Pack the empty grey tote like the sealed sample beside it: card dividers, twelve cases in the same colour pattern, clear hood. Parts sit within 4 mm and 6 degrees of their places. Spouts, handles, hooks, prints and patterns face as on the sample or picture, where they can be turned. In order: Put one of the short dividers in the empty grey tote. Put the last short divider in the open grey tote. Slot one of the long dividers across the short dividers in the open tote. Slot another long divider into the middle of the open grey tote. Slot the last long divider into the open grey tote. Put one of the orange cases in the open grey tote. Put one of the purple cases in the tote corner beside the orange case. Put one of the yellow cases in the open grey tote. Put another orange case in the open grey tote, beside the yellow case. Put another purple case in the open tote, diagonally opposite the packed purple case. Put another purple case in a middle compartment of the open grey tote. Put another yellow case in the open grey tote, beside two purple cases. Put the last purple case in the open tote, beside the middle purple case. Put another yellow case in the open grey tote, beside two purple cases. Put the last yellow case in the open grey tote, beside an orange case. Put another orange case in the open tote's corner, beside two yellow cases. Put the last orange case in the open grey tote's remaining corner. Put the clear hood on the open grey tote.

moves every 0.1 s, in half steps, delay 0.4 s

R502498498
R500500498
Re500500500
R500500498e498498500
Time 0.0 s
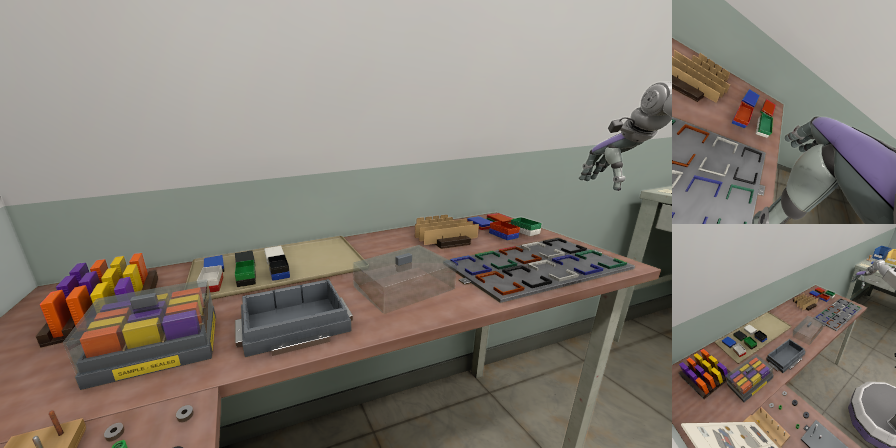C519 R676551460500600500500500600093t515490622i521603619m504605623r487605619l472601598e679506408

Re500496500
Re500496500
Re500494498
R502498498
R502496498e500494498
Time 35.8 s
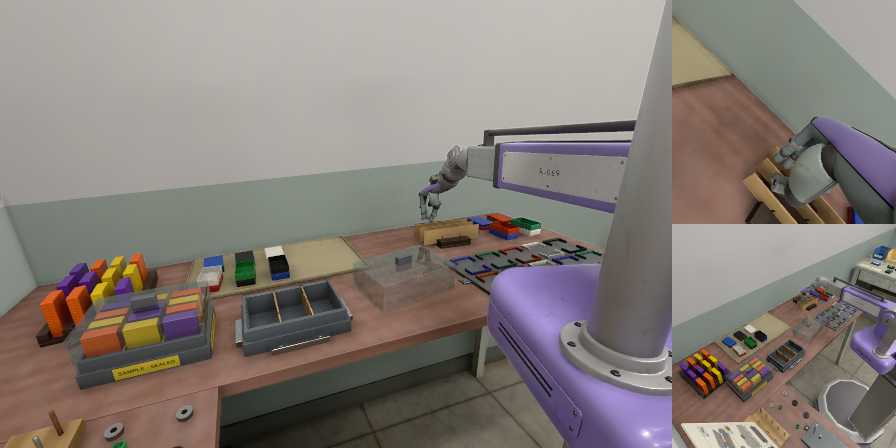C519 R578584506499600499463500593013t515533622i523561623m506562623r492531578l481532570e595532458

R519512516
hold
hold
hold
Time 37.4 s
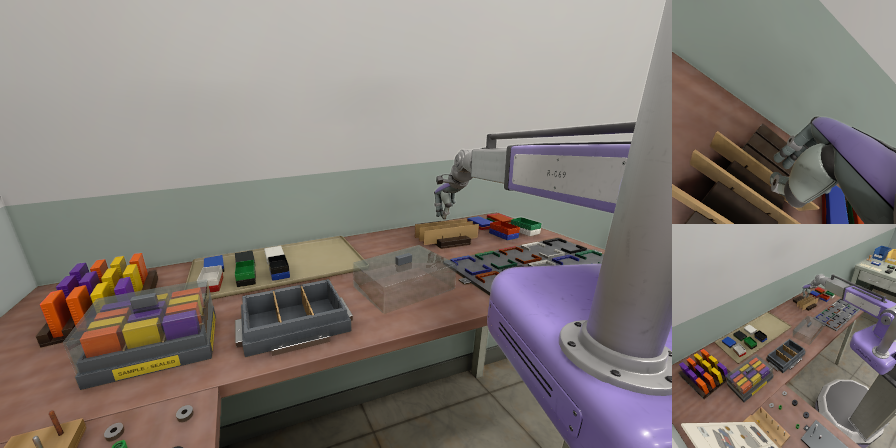C519 R591588519500600500480500598013t515533622i523561623m506562623r492531578l481532570e601536468

R501518496i500498499
Ri500501500m500496500
Rt500504500i500501500m500496500
R502498500i500502500m500496500
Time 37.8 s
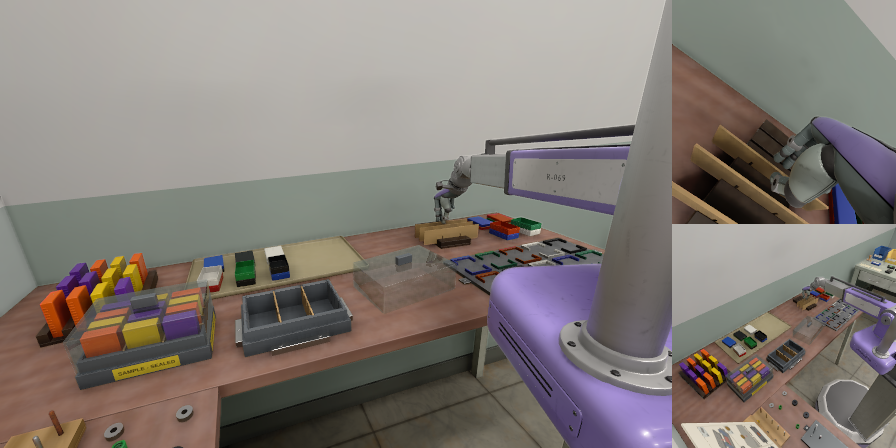C519 R591594520500600500480500598011t515534622i523560622m506561623r492531578l481532570e601541468

Rt500504500i500501500m500496500
R502498498t500499500i500501501m500501500
Ri500502501m500501500
Ri500500501
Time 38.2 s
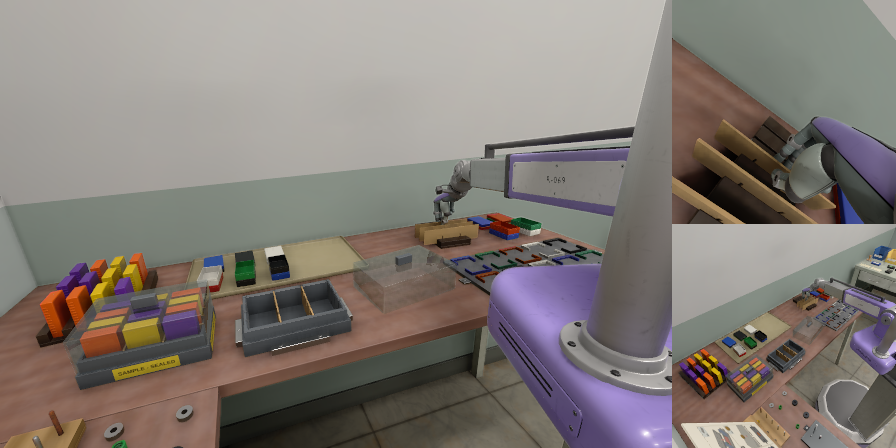C519 R591596519500600500480500598003t515539622i523559622m506556623r492531578l481532570e601542468

Ri500498500
Ri500496499
Ri500496499
Ri500497499
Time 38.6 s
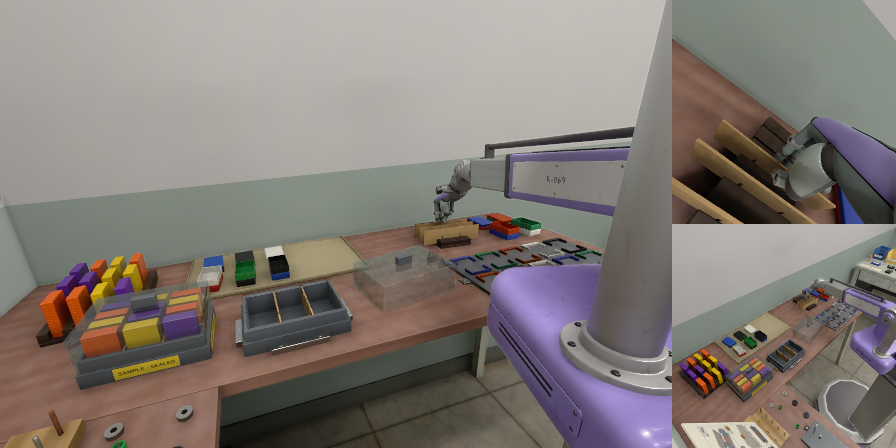C519 R591596519500600500480500598005t515538622i523561623m506556623r492531578l481532570e601542468

Ri500501500
hold
Ri500503501
hold
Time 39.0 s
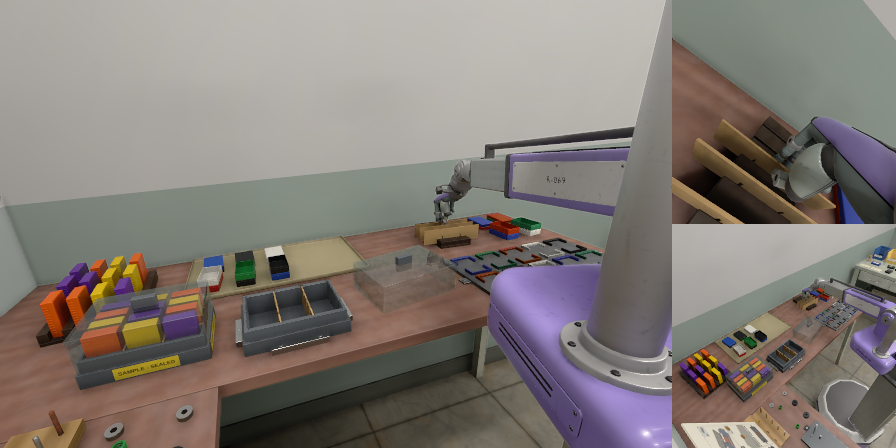C519 R591596519500600500480500598003t515538622i523556621m506556623r492531578l481532570e601542468

hold
Ri500498500
Ri500496499
Ri500496499
Ri500496499
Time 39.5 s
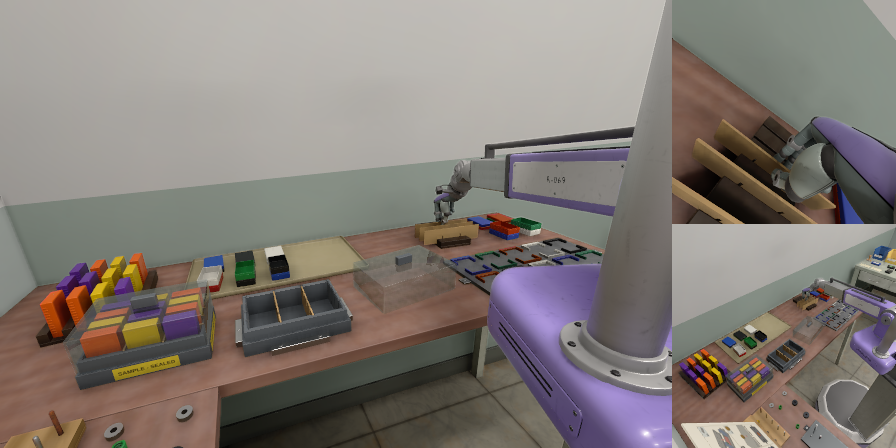C519 R591596519500600500480500598004t515538622i523559622m506556623r492531578l481532570e601542468

hold
Ri500497499
Rt500503499i499500500m500498499l501500500
Rt501508497i499499500m500495498r500499497l501499498
Rt501513495i499496499m500494497r500499496l502499496
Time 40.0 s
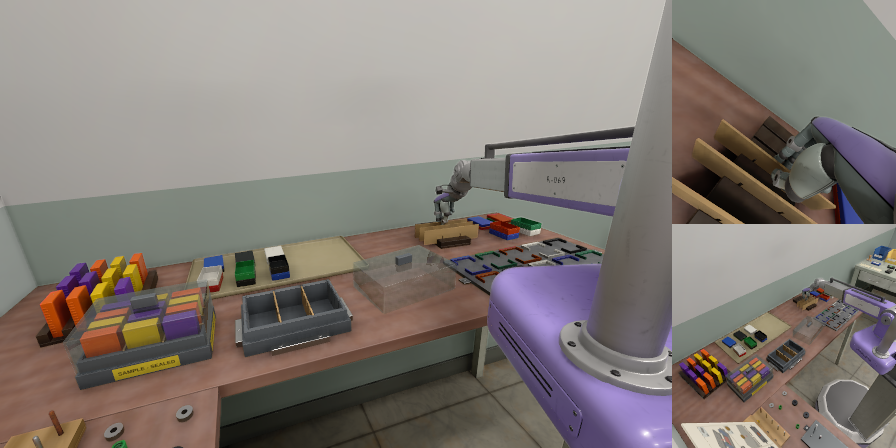C519 R591596519500600500480500598002t515538622i524555621m506556623r492531578l481532570e601542468

Rt501511496r500499496
Ri499495498m499495497r500499496l502499496
R500494498t501509497i499496499m499495498r500499496l501499496
R500484498t501507498i500497499m499496499r500499496l501499496
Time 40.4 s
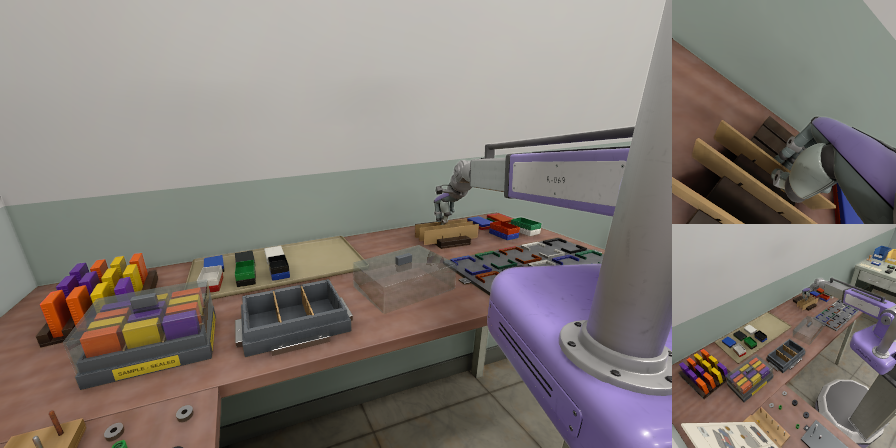C519 R591596519500600500480500598000t515540621i523555621m506555623r492531577l482532569e601542468

R500468498t500505498m500497499r500499496l501500496
R502448498r500499496
R499432496t500504498i499498499r500499496
R487418483502498500500m500498499r500500497
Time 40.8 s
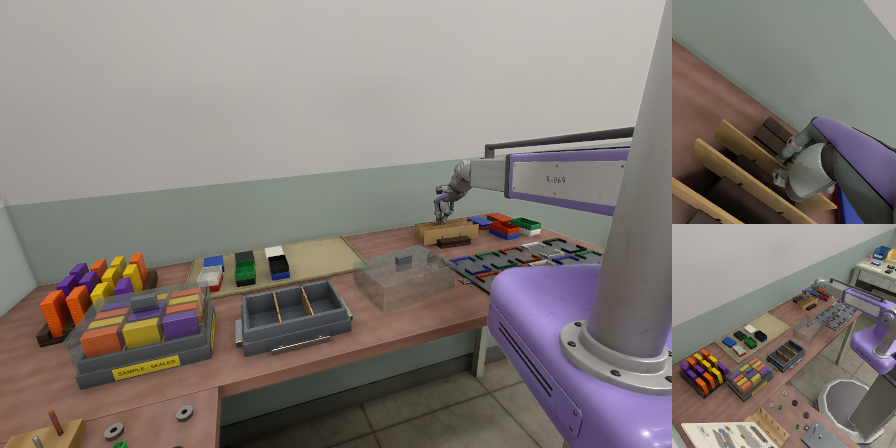C519 R591596519500600500480500598000t515540621i523555621m506555622r492530572l483531564e601542468

R466418465i500499500l500501501
R442438442r499501499
R420462426t500504499r499501500l500500502
R410480414498498500500l500500503
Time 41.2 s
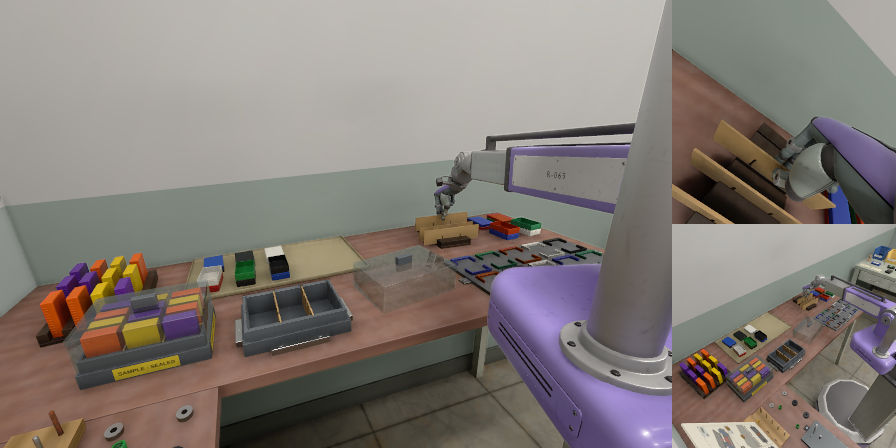C519 R591586519500600500480500598000t515539622i523554621m506554622r492529568l484530560e601532467

R407484411
R409486412500498502500
R408488414500498502500r500500499
R408488414500496502500r500500499
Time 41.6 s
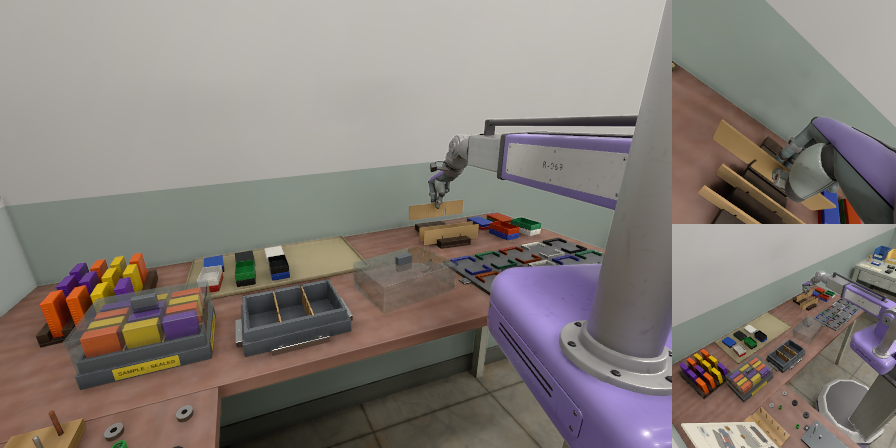C519 R579576508500600501479499598000t515539622i524554621m506555623r492530569l483531561e589525454

R408488414r500500499
R408486414r499500500
R408488414
R410488414498498500500
